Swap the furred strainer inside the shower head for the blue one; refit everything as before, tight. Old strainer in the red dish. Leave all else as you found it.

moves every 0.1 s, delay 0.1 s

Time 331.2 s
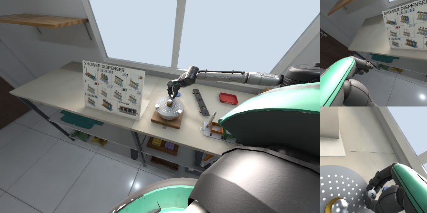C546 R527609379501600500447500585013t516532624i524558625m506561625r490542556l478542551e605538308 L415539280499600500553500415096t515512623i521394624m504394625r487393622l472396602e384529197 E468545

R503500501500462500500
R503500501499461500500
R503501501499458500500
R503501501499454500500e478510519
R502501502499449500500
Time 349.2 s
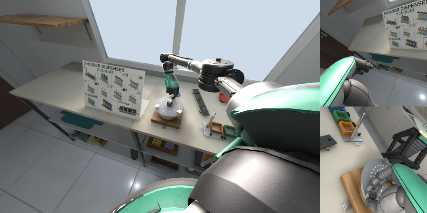C546 R527608380500600500530500405012t515532624i524557625m507562625r490543556l478542551e552545331 L415539281499600500553500415096t515512623i521394624m504394625r487393622l472396602e384529197 E468545

Rt500514496i498491497m499490496
R500500501500502500500t500506499i499496499m500496499
R501500500500504500500t500499500i500501500m501500500e501496501
R501500500500510500500m500501500
R501500500500517500500t500499500i500502500m500502500
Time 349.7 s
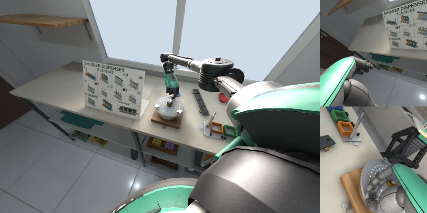C546 R527608380500600500527500404015t515531624i524558626m507563626r490543556l478542551e552544331 L415539280499600500553500415096t515512623i521394624m504394625r487393622l472396602e384529197 E468545

R500500500500532500500t500498500i500502500m500502500
R500501500501546500500t500496500i500505500m500504500
R501501499501555501500t500492500i501512499m500507499r500499502l500499504
R501500499500557501500t500495500i500513499m500505499r500498506l500499503e556501489
R501499499500558502500i499508499r500499504l501498506
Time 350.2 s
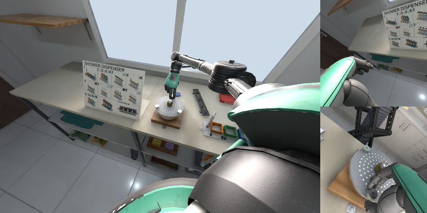C546 R528609379501600500460501408029t515525624i525567625m507570625r490542557l478541553e562546330 L415539280499600500553500415096t515512623i521394624m504394625r487393622l472396602e384529197 E468545

R500499499500558502500i499502500r500497504l501499504
R499499499501557501500i499499500m500499500r500498503l500500503
R499498499501557501500i500498501r500499503l500500502
R499499498501556502500r500500502
R500499498501555502500r500500502
